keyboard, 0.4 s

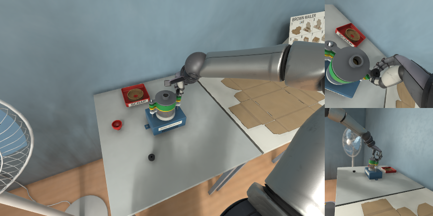R 68 410 465, 1 100 0, -18 0 98, 19, tips 12 24 104, 21 55 105, 6 55 106, -8 36 47. Base. Head -22 48. Camera 581, 0 74 67, 100 0 0

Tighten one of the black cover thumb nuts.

> w1 e43 x15
